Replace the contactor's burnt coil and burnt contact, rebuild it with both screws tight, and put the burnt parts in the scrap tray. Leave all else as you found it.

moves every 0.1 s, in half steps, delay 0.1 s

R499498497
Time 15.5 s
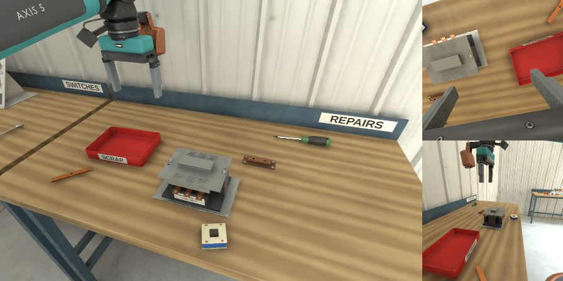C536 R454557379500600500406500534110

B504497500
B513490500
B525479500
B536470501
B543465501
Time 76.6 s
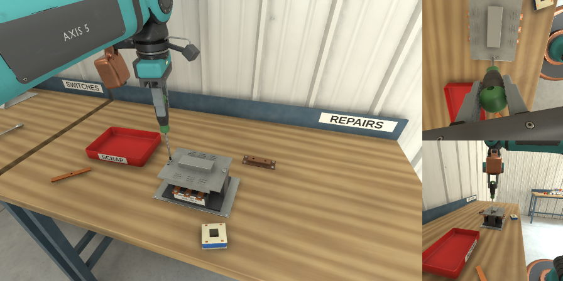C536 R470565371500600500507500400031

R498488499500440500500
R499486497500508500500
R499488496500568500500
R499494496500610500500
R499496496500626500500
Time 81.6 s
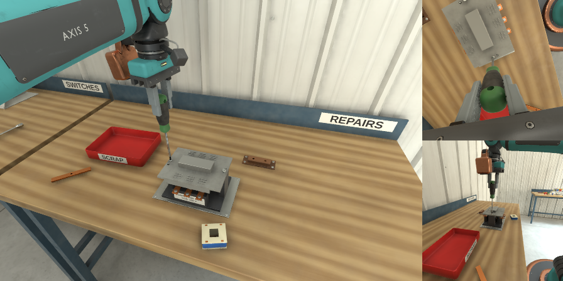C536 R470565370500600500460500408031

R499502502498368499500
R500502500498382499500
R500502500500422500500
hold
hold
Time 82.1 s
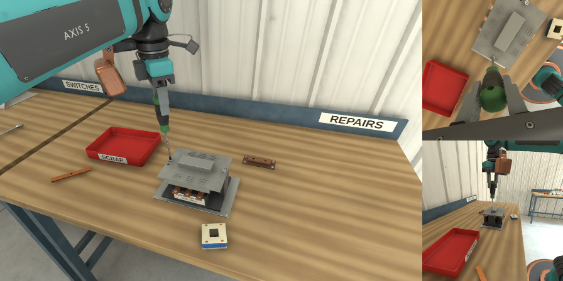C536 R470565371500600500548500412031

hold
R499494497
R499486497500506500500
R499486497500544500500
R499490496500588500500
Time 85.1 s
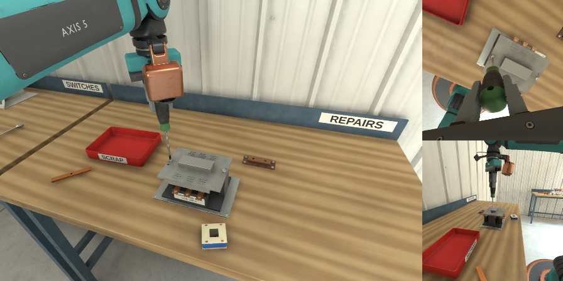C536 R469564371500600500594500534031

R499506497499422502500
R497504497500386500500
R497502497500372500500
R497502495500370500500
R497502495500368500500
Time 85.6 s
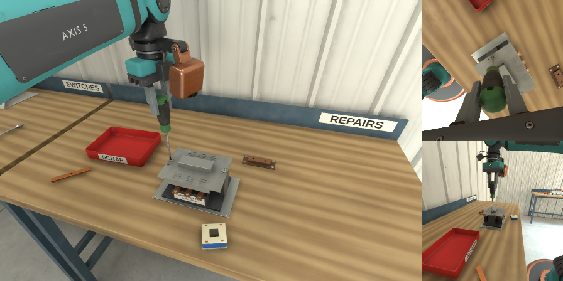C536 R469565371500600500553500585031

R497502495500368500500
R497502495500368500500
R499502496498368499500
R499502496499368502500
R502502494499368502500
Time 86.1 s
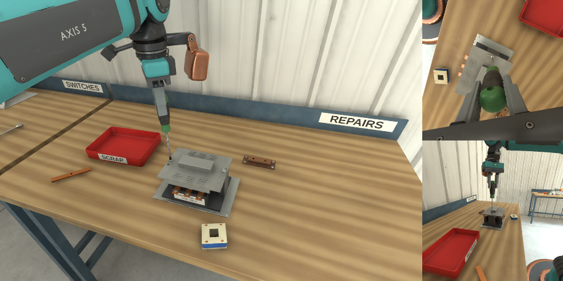C536 R469565371500600500455500589031

R502502494499370502500
R501502496500370500500
R501502496500368500500
R501502496498368499500
R503502497498368499500
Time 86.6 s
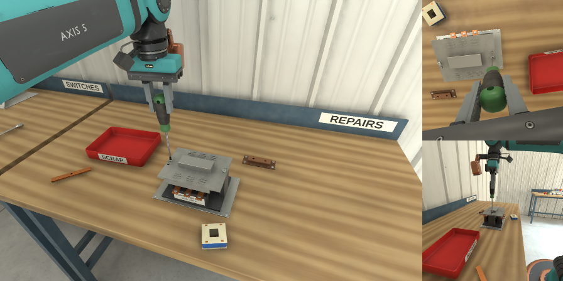C536 R469565370500600500400500509031

R503502499498370499500
R503502499498368499500
R503502499498368499500
R503502499500368500500
R502502501500370500500
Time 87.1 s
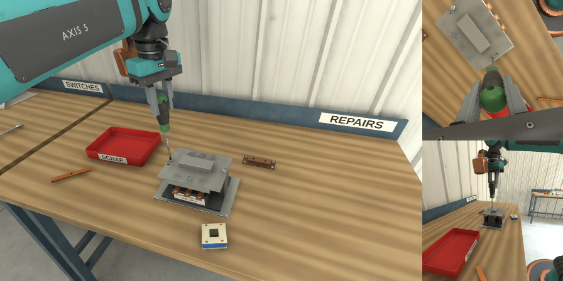C536 R470565370500600500441500419031

R500502500498370499500
R499502502498368499500
R498502499498368499500
R498496499500396500500
R499488497500442500500
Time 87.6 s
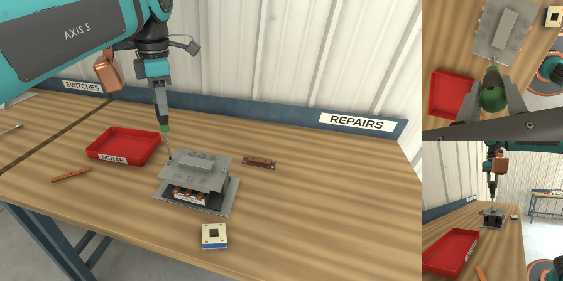C536 R470565371500600500537500407031

R499486497500506500500
R499488497500568500500
R499494496500610500500
R499496496500626500500
R499496496500628500500
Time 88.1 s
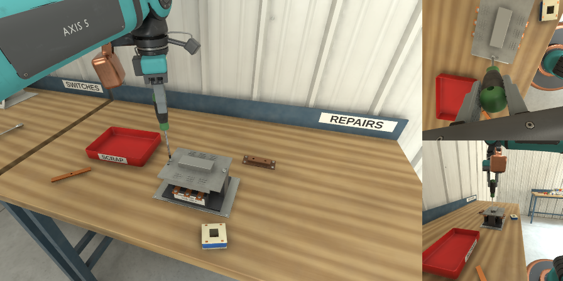C536 R470563371500600500507500400031

R499496496500628500500
R499498496500630500500
R497498495502630501500
R497498497503630499500
R497496497501630498500
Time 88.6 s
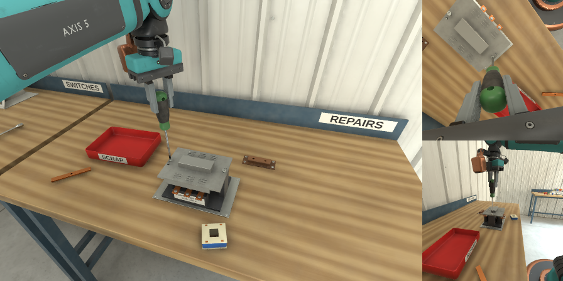C536 R470563370499600500419499441031

R497496497500630500500
R496498499500630500500
R496498499500628500500
R496498499500628500500
R496496499500630500500
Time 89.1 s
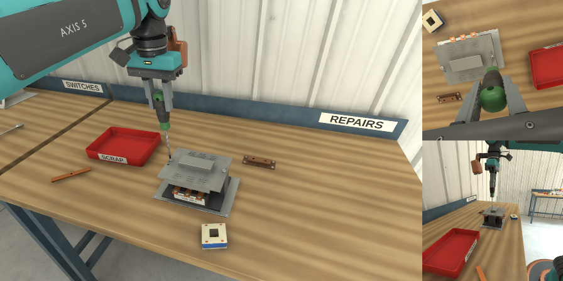C536 R469563370500600500407500538031

R498496499500630500500
R498498499500630500500
R498498499500630500500
R498498499498630499500
R499496502498630499500
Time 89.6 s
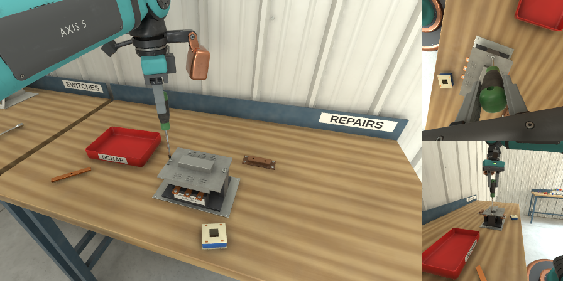C536 R469563371500600500484499599031

R499498502498628499500
R500498500500628500500
R500498500500630500500
R502496501500630500500
R502500501500610500500
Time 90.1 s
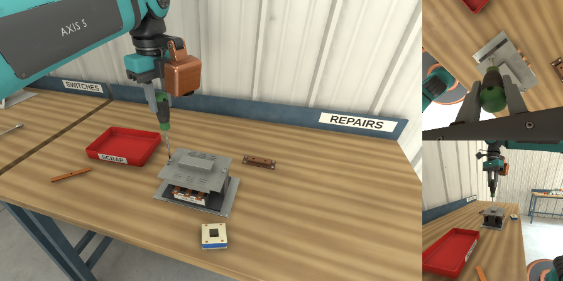C536 R469563371500600500576500565031

R501510498500566500500
R499514497
hold
hold
hold
R499502497499456502500
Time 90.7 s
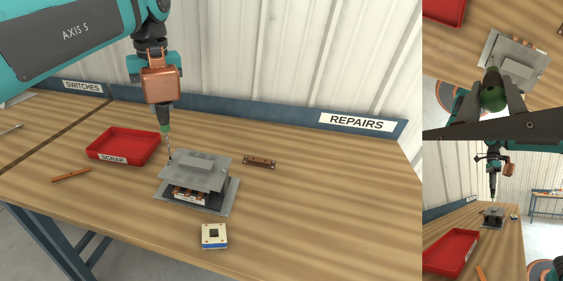C536 R469565371500600500595500531031

R499502497500410500500
R497502497500376500500
R497502497500370500500
R497502495500368500500
R497502495500368500500
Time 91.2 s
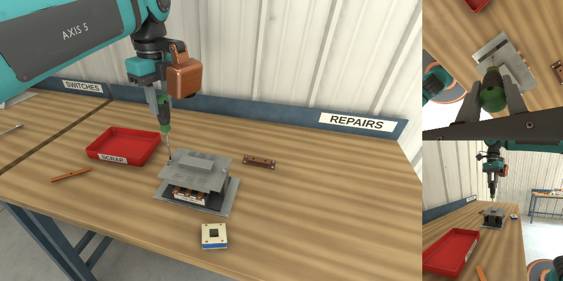C536 R469565371500600500558500581031

R497502495500368500500
R499502496500368500500
R499502496499368502500
R502502494499368502500
R499502496500368500500
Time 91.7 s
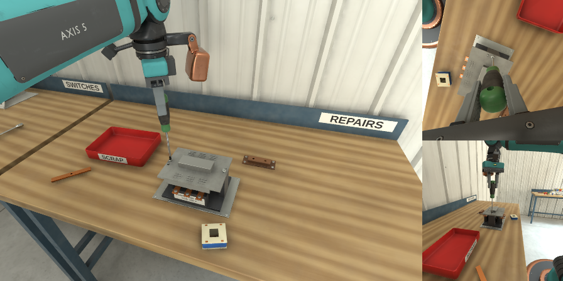C536 R469565371500600500461500592031

R501502496500368500500
R501502496500368500500
R503502497499368502500
R501502496500368500500
R501502496500368500500
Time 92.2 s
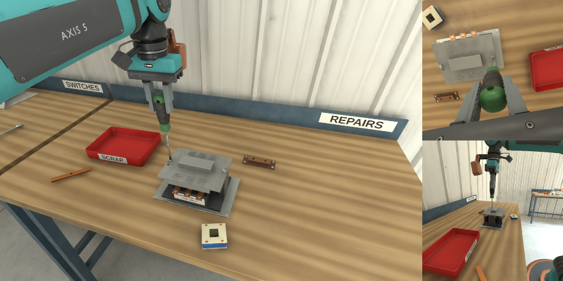C536 R470565370500600500401500515031

R501502498500368500500
R503502499498370499500
R502502501498370499500
R502502501498368499500
R502502501500368500500
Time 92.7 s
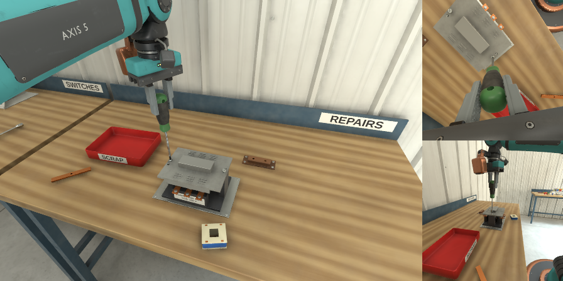C536 R470565370500600500435500424031

R500502500500368500500
R500502500500368500500
R498502499500370500500
R498494499498404499500
R498488499498452499500
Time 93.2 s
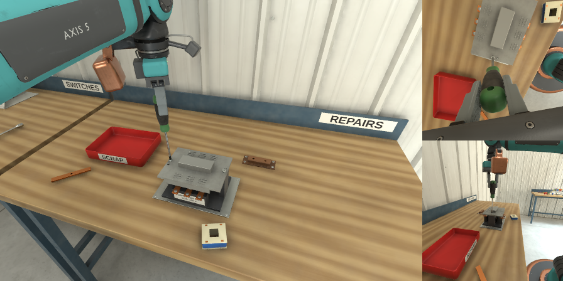C536 R470565371500600500531500405031

R499486497498520499500
R501488496500578500500
R501494496500614500500
R499496496502628501500
R497498495502630501500
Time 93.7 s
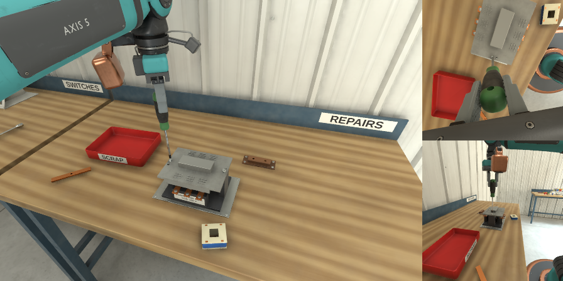C536 R470563371500600499514499401031

R497498495501630498500
R497498495500628500500
R499498497500628500500
R497496497502630501500
R497496497501630498500
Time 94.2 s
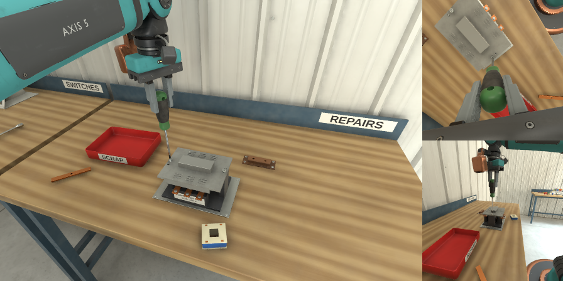C536 R470563370500600500423499436031

R497496497501630498500
R496498499500628500500
R496498499500630500500
R496498499500630500500
R498498499500630500500
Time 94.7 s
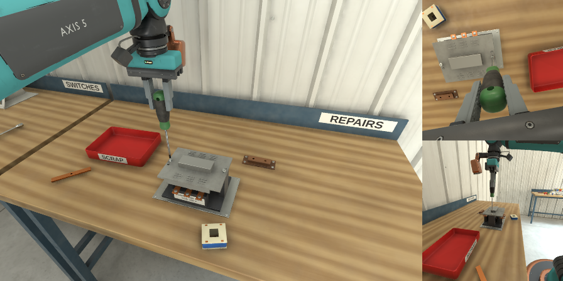C536 R469563370500600500405500532031

R498496499500628500500
R498496499500628500500
R498496499498630499500
R498498499498630499500
R499498502500630500500
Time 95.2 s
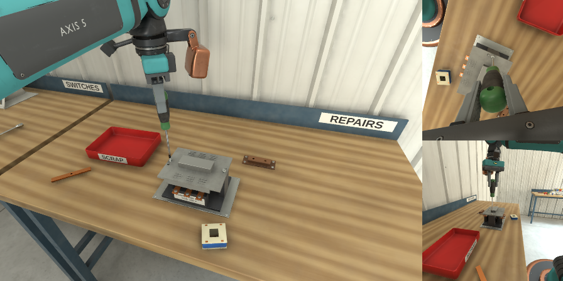C536 R469563371500600500478500598031

R499498502500630500500
R500498500500630500500
R500498500500630500500
R500498500500628500500
R501502498500600500500
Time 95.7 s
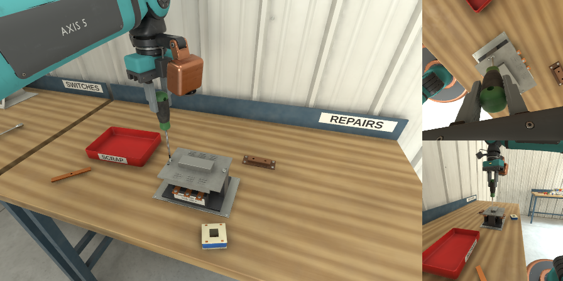C536 R469563371500600500572500570031

R501510498500556500500
R501512498500492500500
R499506497500432500500
R497502497500392500500
R497502497500374500500
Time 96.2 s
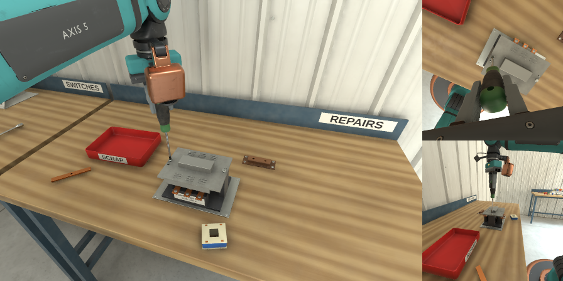C536 R469565371500600500588500547031

R497502497500370500500
R497502495500368500500
R499502496500368500500
R499502496500368500500
R499502496500370500500
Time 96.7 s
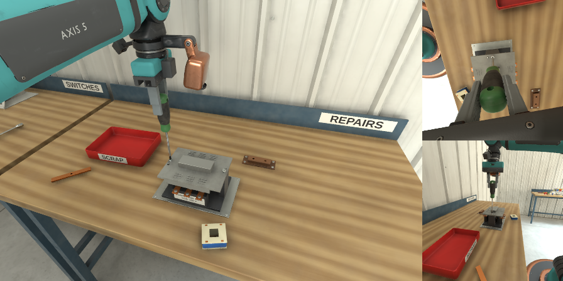C536 R469564371500600500509500600031

R499502496500370500500
R500502494500368500500
R501502496500368500500
R501502496500368500500
R501502496498368499500
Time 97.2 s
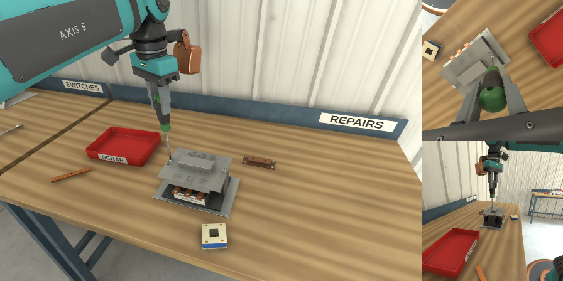C536 R469564370500600500420500560031

R501502496498368499500
R503502497500368500500
R503502497499370502500
R503502499498370499500
R502502501498370499500
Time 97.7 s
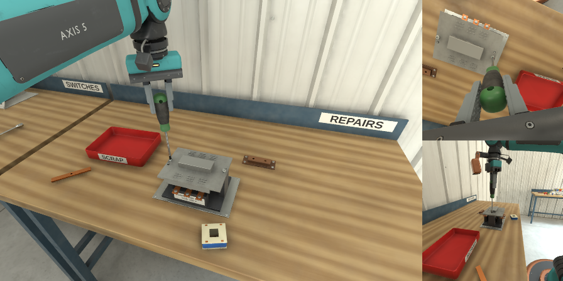C536 R470564370500600501407500463031

R500502500498368499500
R502502501500368500500
R500502500500368500500
R500502500500368500500
R500502500500368500500
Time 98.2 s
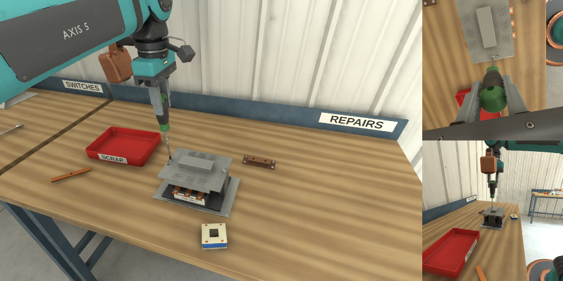C536 R470564371500600500483500401031

R500502500500390500500
R498502499498432499500
R498502499
hold
R501502498500498500500
